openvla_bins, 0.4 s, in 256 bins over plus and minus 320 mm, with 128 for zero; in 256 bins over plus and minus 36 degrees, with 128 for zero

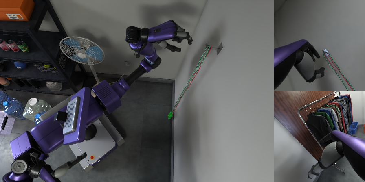R -288 474 986, 84 -8 54, 32 87 -37, 168, tips 26 -19 216, 37 182 218, 7 183 219, -22 184 213, -49 181 180. L 300 -284 1090, 83 30 46, -54 31 78, 37, tips 26 -38 208, 27 -126 210, 11 -76 130, -17 -70 116, -37 -68 104. Camera 2328, 0 -42 -91

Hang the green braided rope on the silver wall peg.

128 128 128 128 128 128 255 128 128 128 128 128 128 128 128 128 128 128 128 128 128 128 124 128 129 128 128 128 56 128 128 128 128 128 128 128 128 128 128 128 128 128 128 128
